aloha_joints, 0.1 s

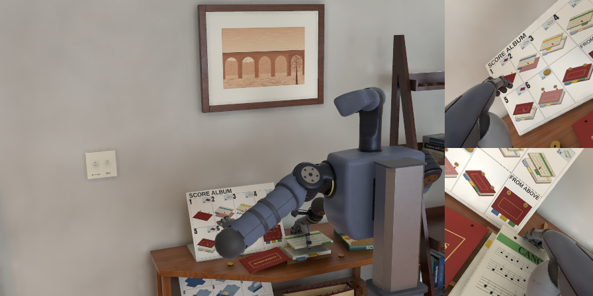R joints 39 11 -75 107 3 -93 76, 444 63 72, 5 6 -100, 100 3 5, 96, tips 16 -26 115, 22 114 119, 4 113 122, -12 114 118, -28 108 100. L joints -42 61 6 132 -24 -40 82, 428 367 131, 52 6 -85, -84 -10 -53, 96, tips 15 32 111, 22 -125 111, 4 -126 113, -13 -126 109, -30 -122 88. Torso joints 729. Base. Camera -1315 902 886, 94 -27 -20, -28 -96 -3
[-0.732, 1.057, 0.106, 2.302, -0.416, -0.695, 1.435, 1.00, 0.015, 0.032, 0.111, 0.022, -0.125, 0.111, 0.004, -0.126, 0.113, -0.013, -0.126, 0.109, -0.030, -0.122, 0.088, 0.675, 0.187, -1.303, 1.873, 0.046, -1.623, 1.329, 1.00, 0.016, -0.026, 0.115, 0.022, 0.114, 0.119, 0.004, 0.113, 0.122, -0.012, 0.114, 0.118, -0.028, 0.108, 0.100, 0.729, 0.000, 0.000, 0.000]

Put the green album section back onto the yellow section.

[-0.730, 1.057, 0.104, 2.302, -0.417, -0.695, 1.435, 1.00, 0.016, 0.032, 0.112, 0.022, -0.124, 0.111, 0.004, -0.125, 0.112, -0.013, -0.126, 0.109, -0.029, -0.122, 0.088, 0.674, 0.169, -1.326, 1.835, 0.033, -1.595, 1.354, 1.00, 0.014, -0.024, 0.116, 0.021, 0.107, 0.122, 0.005, 0.106, 0.124, -0.012, 0.108, 0.120, -0.028, 0.108, 0.100, 0.730, 0.000, 0.000, 0.000]
